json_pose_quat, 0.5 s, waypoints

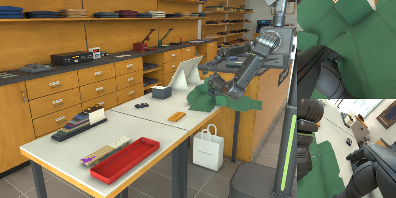R 475 -68 984, 12 18 -98, 51 83 21, 81, tips 13 -11 103, 18 87 105, 3 90 105, -11 89 102, -23 84 88. L 412 -2 810, 0 2 -100, -41 91 2, 59, tips 14 8 103, 13 -91 103, 5 -37 62, -8 -34 56, -18 -33 50. Base. Camera -145 1663 1372, 54 -78 -31, -83 -56 -3
{"right": {"position": [0.475, -0.068, 0.984], "rotation": [0.034, 0.269, 0.957, 0.101], "gripper": 0.081, "thumb": [0.013, -0.011, 0.103], "index": [0.018, 0.087, 0.105], "middle": [0.003, 0.090, 0.105], "ring": [-0.011, 0.089, 0.102], "little": [-0.023, 0.084, 0.088]}, "left": {"position": [0.412, -0.002, 0.810], "rotation": [0.001, -0.211, 0.977, 0.012], "gripper": 0.059, "thumb": [0.014, 0.008, 0.103], "index": [0.013, -0.091, 0.103], "middle": [0.005, -0.037, 0.062], "ring": [-0.008, -0.034, 0.056], "little": [-0.018, -0.033, 0.050]}, "base": [0.000, 0.000, 0.000]}

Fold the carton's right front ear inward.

{"right": {"position": [0.466, -0.070, 0.944], "rotation": [0.021, 0.307, 0.950, 0.061], "gripper": 0.080, "thumb": [0.013, -0.011, 0.104], "index": [0.018, 0.089, 0.105], "ring": [-0.011, 0.090, 0.102], "little": [-0.023, 0.088, 0.086]}, "left": {"position": [0.416, 0.004, 0.822], "rotation": [0.001, -0.216, 0.976, 0.006], "gripper": 0.037, "thumb": [0.013, -0.009, 0.092], "index": [0.013, -0.077, 0.100], "middle": [0.005, -0.036, 0.062]}}
